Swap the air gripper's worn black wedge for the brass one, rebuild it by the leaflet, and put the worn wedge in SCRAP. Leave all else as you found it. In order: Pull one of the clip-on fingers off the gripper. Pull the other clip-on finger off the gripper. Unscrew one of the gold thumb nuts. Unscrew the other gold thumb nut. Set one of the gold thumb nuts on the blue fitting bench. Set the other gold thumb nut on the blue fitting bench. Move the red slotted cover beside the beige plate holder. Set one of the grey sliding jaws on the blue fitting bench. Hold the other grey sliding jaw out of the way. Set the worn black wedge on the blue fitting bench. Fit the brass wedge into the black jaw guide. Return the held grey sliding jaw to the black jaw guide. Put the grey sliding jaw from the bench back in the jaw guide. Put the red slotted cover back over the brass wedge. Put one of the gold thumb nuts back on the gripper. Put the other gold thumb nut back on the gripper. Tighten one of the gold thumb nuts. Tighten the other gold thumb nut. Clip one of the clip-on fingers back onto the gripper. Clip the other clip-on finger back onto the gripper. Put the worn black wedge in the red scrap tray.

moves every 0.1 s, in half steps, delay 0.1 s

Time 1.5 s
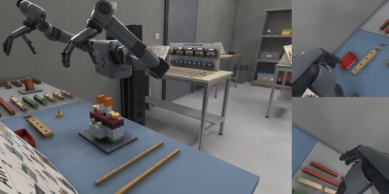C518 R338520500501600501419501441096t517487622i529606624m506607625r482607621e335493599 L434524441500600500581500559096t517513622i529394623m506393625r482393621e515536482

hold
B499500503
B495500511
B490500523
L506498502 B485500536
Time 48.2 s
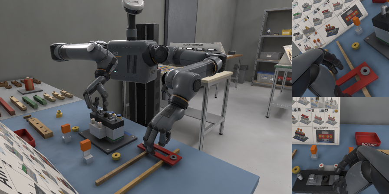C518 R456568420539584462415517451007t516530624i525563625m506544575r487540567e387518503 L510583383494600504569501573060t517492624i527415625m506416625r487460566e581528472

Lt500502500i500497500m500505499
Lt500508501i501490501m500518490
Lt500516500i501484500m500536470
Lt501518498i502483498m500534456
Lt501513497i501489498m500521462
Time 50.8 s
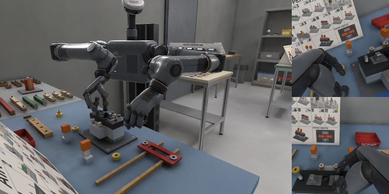C518 R456568420539584462415517451007t516530624i525563625m506544575r487540567e387518503 L489570395478595523558493581011t517473624i525435625m506456575r487460566e578527468

L471482517508496506500t500499500i500501500m500500501
L471482517508496506500m500500501
L473482515508494506500
L473482515508494506500
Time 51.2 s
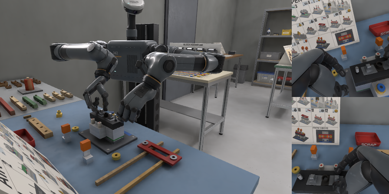C518 R456568420539584462415517451007t516530624i525563625m506544575r487540567e387518503 L482566399473592528555491583009t517472624i525436625m506456575r487460566e576528466

L471484517510494506500m500500499
L471486517510494506500
L469488517508494506500t500499500
L469492517508494508500
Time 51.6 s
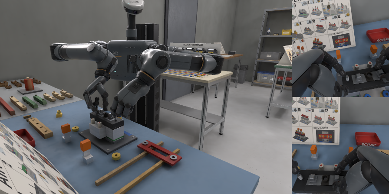C518 R456568420539584462415517451007t516530624i525563625m506544575r487540567e387518503 L476563403468589533552487584009t517472624i525436625m506456575r487460566e574529464

L469496517510494508500
L471506517508494506500
L475516515506496504500
L486522509504498504500
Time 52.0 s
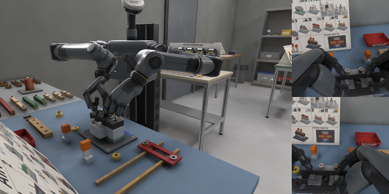C518 R456568420539584462415517451007t516530624i525563625m506544575r487540567e387518503 L469564407463585537549484586009t517471624i525436625m506456575r487460566e573532463

L496522502
L500516500
hold
hold
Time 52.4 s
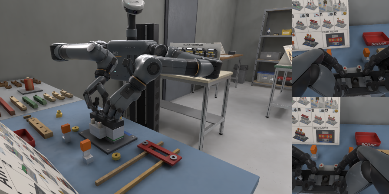C518 R456568420539584462415517451007t516530624i525563625m506544575r487540567e387518503 L468568407462585538549484586009t517471624i525436625m506456575r487460566e573533463

hold
Rt501506500i500496500 L500500500502500498500t499495500i499506500
R500500500502500500500 L502500500
Rt500506500i499496500 Lt500495500i500506500
Rt500505500i500495500 Lt500495500i499506500
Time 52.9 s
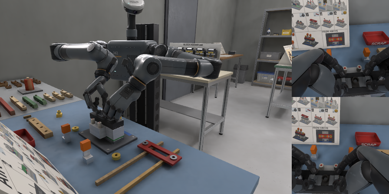C518 R456568420539585463415518451001t517534624i525559625m506544575r487540567e387518502 L469568407463585538549483585002t516467624i525441625m506456575r487460566e572533463

Rt500499500 Lt500496500i499506500
Rt500501500i500499500 Lt500498500i500502499
Rt501508497i500494497m500500499r500500499 Lt501494498i499508497
Rt502516495i499488495m500500497r500500497 Lt502487495i499515493m500500497r500500497
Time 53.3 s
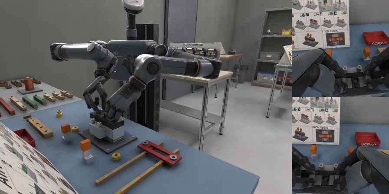C518 R456568420539585463415518451000t517534624i524557625m506544575r487540567e387518503 L469567407463585538549483585000t516465624i524443626m506456575r487460566e572533463

Rt502520493i498483493 Lt502482493i498520491
Rt503518493i499484493m500500497r500500497 Lt502488496i499514494m500500497r500500497
Ri499484493m500500497r500500497 Lt502494498i500508497m500500497r500500497
Rm500500497r500500497 Lt502492497i499510496m500500497r500500497
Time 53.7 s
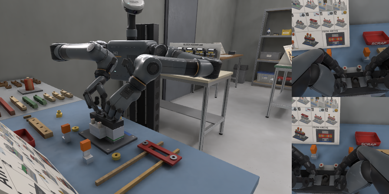C518 R456568420539585463415518451000t515537623i524556624m506544571r487540563e387518502 L469568407463585538549483586000t516464623i524444625m506456571r487460563e572533463

Rm500500497r500500497 L500498500t502493498i499509497m500500497r500500497
R498492500m500500497r500500497 L500490500m500500497r500500497
R498482502 L500480500m500500497
R500468502m500500497r500501497 L500466502t502491497i499509496m500500497r500499498e502478498
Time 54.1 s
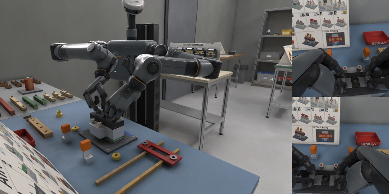C518 R456567420539585463415518451000t515537623i524556624m506544567r487540560e387518503 L469566407463585538549482586000t516465623i524444625m506456568r487460559e572533463

R500458502 L502454502t502492498i499508497m500500497r500499498e502476498
R494448506 L506444496498498500500t502491497i499509496
R483446515m500501498r500501499 L516446489498496498500t503490497i499511496m500499498r500499499
R465460529e461490528 L533460475496492496500t503488496i499513495
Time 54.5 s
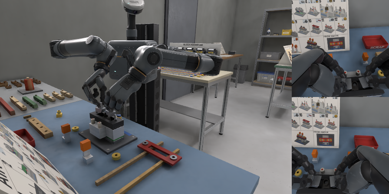C518 R455557421538585463415518451000t514538623i524556624m506544565r487541557e385513504 L470557406463585537548483586000t516465623i524445625m506456564r487459557e573528462

R450484542 L552482460494488494500t503486495i499514494r500498499
R448508544t507516495i499484493r500501499 L566504449492484492500t504484495i499516493
R452526540 L570518447490482492500t504483494i498518492
R459556536 L558524456492486492500
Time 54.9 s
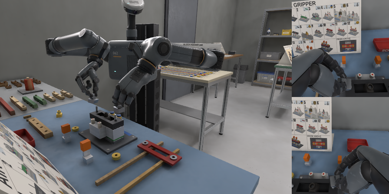C518 R445556430539584463415517451000t514538623i524556624m506545564r486543556e375514513 L481554397463588529538486591000t515464623i524445625m506455563r486457556e577524466

R463578530 L541520470496492494500
R465590527 L519512485498496498500t506484494
R465594527
R473584523
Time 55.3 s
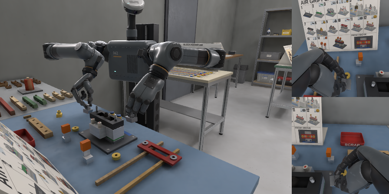C518 R437573436539584463415518451000t515538623i524556624m506545564r486543556e368522520 L489558391464590524533488594000t514463623i524445625m506455563r486457556e578523467

R481568517
R490546508
R496526504
R500510502
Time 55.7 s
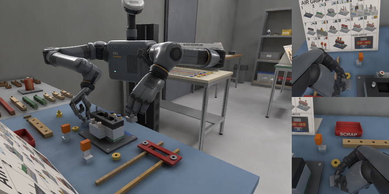C518 R434586439539584463415518451000t515538623i524556624m506545564r486543556e366526522 L489558391464590524533488594000t515463623i524445625m506455563r486457556e578523467

hold
hold
hold
Rt503509497i499491496
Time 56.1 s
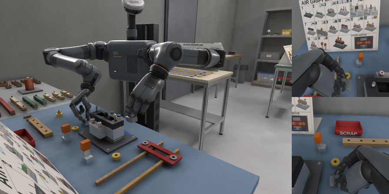C518 R434586439539584463415517451000t516537623i524557625m506545564r486543556e366526522 L489558391464590524533488594000t515463623i524445625m506455563r486457556e578523467

Rt499500500i500499500
Rt500499500i500501500
R500502500t500498500i500501500
Rt500498500i500502500
R500498500t500497500i500502500 Lt507484495
R502484500t501491500i501508500m500499504r500499504
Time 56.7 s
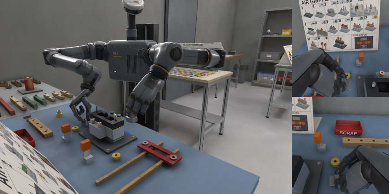C518 R433586439539584463415518451001t515534623i525559625m506545564r486543556e367526522 L489558391464590524533488594000t515463623i524445625m506455563r486457556e578523467

R502466500500498502500i501509500m500500506r500497506
R502462500500496502500i500506500m500500506r500497507
R504464496500492502500i500501500m500500506r500499506
R512466488498482506500i500499500m500499505r500500505
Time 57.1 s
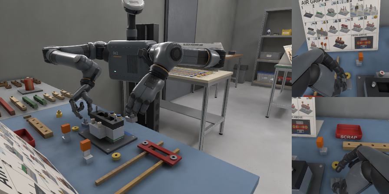C518 R434579439539585464416517448013t516527623i525567625m506545570r487540563e366523522 L489558391464590524533488594000t516464623i524445625m506455563r486457556e578523467

R519466481498474512500m500499504
R523466479501468514500
R525466477498466512500t501500500m500500501
R523466477498466512500m500500501
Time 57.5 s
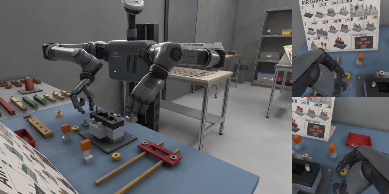C518 R439572434538588472429509431012t516526623i525566625m506544574r487540566e368518520 L489558391464590524533488594000t516464623i524445625m506455563r486457556e578523467

R523466479498468512500
R523468479498468512500
R523470479498466512500
R523472479498466512500
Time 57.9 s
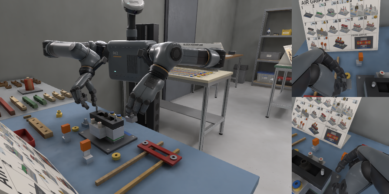C518 R444565430535592481448502415012t517526623i525566625m506544575r487540566e370515517 L489558391464590524533488594000t516464623i524445625m506455563r486457556e578523467

R523474479499468514500
R523474479499468514500
R523476479498468512500
R523484477498468512500
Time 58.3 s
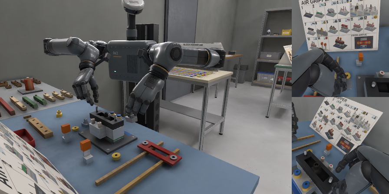C518 R449560425529595488470498405012t517526623i525566625m506544575r487540566e374512514 L489558391464590524533488594000t516464623i524445625m506455563r486457556e578523467

R523490477498466512500
R523494479498466512500
R523496479498468512500
R525500479498468512500
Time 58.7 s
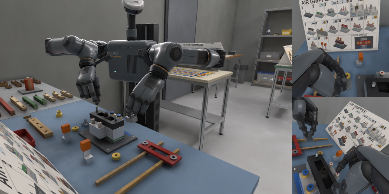C518 R454559420523597495495495400012t517526623i525566625m506544575r487540566e378513509 L489558391464590524533488594000t516464623i524445625m506455563r486457556e578523467

R525504479499468514500
R525508479499466514500
R523510481498468512500
R521514483498470510500
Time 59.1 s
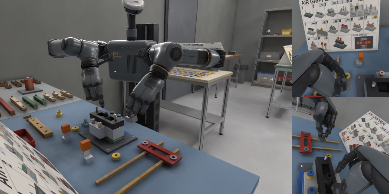C518 R459560416513599499521496402012t517526623i525566625m506544575r487540566e384515504 L489558391464590524533488594000t516464623i524445625m506455563r486457556e578523467

R517518485498474510500
R510526490498486506500
R504532496500496502500 Lt507483494
R500532500
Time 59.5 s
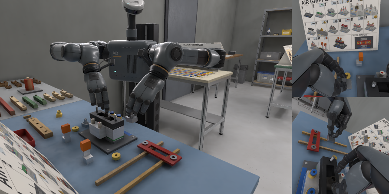C518 R461566414509600500533497406012t517526623i525566625m506544575r487540566e388518502 L489558391464590524533488594000t516464623i524445625m506455563r486457556e578523467

R500526502
R500514502
hold
hold
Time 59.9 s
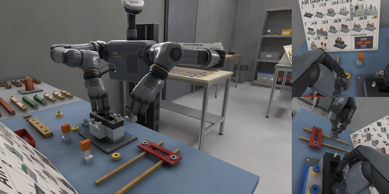C518 R461569414509600500533497406012t517526623i525566625m506544575r487540566e388520502 L489558391464590524533488594000t517464623i524445625m506455563r486457556e578523467

R500500498t500502500i500498500
Rt500504500i500495500
R502500498
Rt500504500i500495500
Rt500503500i500495500
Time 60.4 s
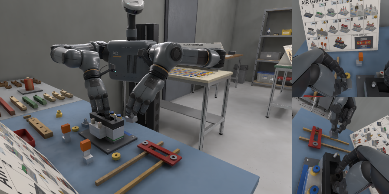C518 R461569413509600500533497406006t517530623i525561625m506544575r487540566e389520502 L489558391464590524533488594000t517464623i524445625m506455563r486457556e578523467

Rt500503500i500495500
Rt500499500 Lt504483494
Rt500505499i499495498m500500499
Rt501511497i499490496m500500497r500500497
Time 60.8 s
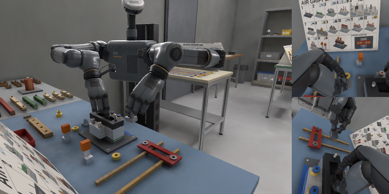C518 R461569413509600500533497406004t517530624i524558625m506544575r487540566e389520502 L489558391464590524533488594000t517464623i524445625m506455563r486457556e578523467

Rt502516495i499486494
Rm500500497r500500497
Rt503516495i499486494m500500497r500500497
R500498502m500500497r500500497
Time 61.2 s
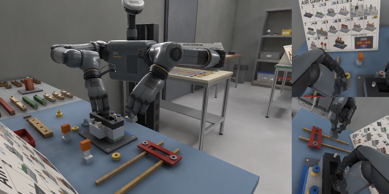C518 R461570413509600500533497406001t516533623i524557625m506544571r487540563e389520502 L489558391464590524533488594000t517464623i524445625m506455563r486457556e578523467

R500490502m500500497
R500482500m500500497r500500497
R500470500
R498462502m500500497r500501497
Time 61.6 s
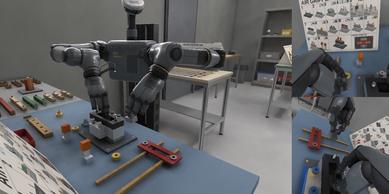C518 R461566413509600500533497405002t516532623i524557624m506544567r487540559e389519502 L489558391464590524533488594000t517464623i524445625m506455563r486457556e578523467

R490458508500504500500
R479462517500508500500
R463462531500516500500m500501498r500501499
R446464544500524500500
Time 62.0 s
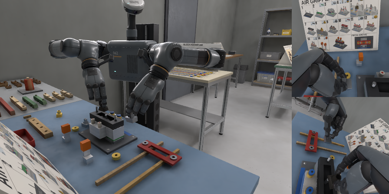C518 R457558417509600499526497404001t515533623i524557624m506544565r487541557e384513505 L489558391464590524533488594000t517464623i524445625m506455563r486457556e578523467

R434478553500530500500
R426498557500534500500
R428522555502534500500
R430542553502532500500
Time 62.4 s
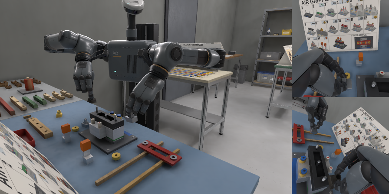C518 R442557428508600496502496400001t515533623i524557624m506545564r487542557e372508516 L489558391464590524533488594000t517464623i524445625m506455563r486457556e578523467

R432556551502532500500
R434562553502532500500
R434562553502530500500
R434562551500530500500t506515495i499486494r500501499
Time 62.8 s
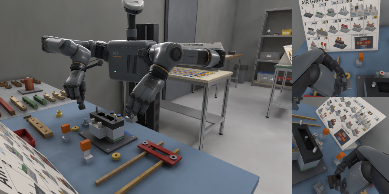C518 R427570440508600495479496402001t515533623i524557624m506545564r487542557e363510527 L489558391464590524533488594000t517464623i524445625m506455563r486457556e578523467

R434562551500530500500
R440560548502528502500
R453554536502522502500
R469546523500514500500
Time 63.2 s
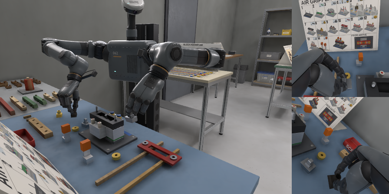C518 R415582449506600493459496409001t516533623i524557624m506545564r486543556e359514536 L489558391464590524533488594000t517464623i524445625m506455563r486457556e578523467

R484534513500508500500
R496522504
hold
R500502500
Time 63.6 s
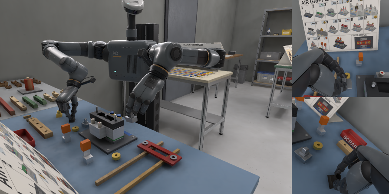C518 R413588451506600493456496410001t516533623i524558624m506545564r486543556e358516537 L489558391464590524533488594000t517464623i524445625m506455563r486457556e578523467

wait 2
Rt502507498i499492497
R500500500t499500500i500499500
Rt500499500i500501500
Rt500499500i500502500
Rt501498500i500502500
R500496500t501497500i500503500
R500482500t501494500i501506500m500499504r500499504
R500468500t501496500m500499507r500497506
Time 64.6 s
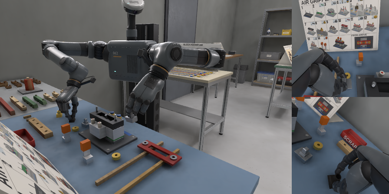C518 R413586451506600493456497410008t516528623i525562625m506544564r486543557e358515537 L489558391464590524533488594000t517464623i524445625m506455563r486457556e578523467

R498466502500502500500m500498507r500497507
R496472506500506500500i500502500m500500506r500499506
R486482513500516498500m500500504r500500505
R479490519498526498500m500501503
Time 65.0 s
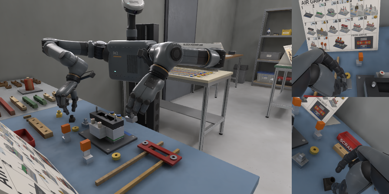C518 R411580452506600493451497413012t517526623i525566625m506543573r487540565e358512539 L489558391464590524533488594000t517464623i524445625m506455563r486457556e578523467

R475498523498532498500
R475500523498534496500
R473500523498536496500m500500501
R473500525500534496500
